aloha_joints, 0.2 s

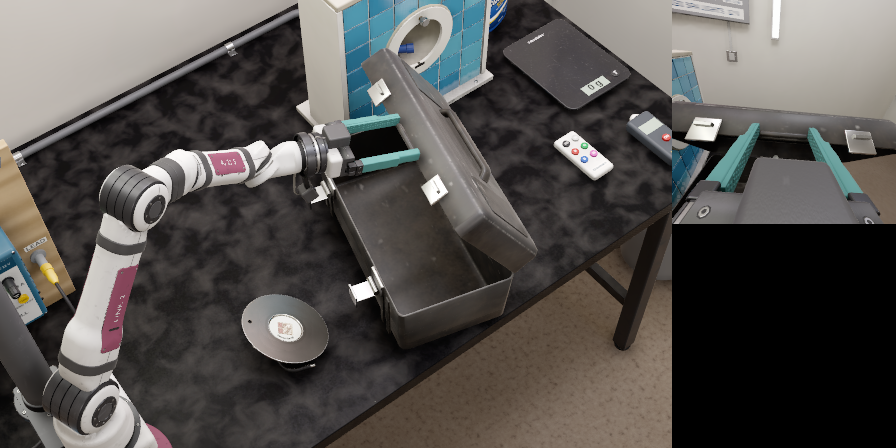R joints -21 33 99 -138 51 128, 620 88 1073, 95 -25 -20, -25 -97 0, 69. Camera -39 -777 2301, 31 51 -80, 81 -58 -6
[-0.363, 0.576, 1.727, -2.402, 0.886, 2.231, 0.87]

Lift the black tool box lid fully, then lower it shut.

[-0.301, 0.668, 1.492, -2.338, 0.775, 2.155, 0.72]
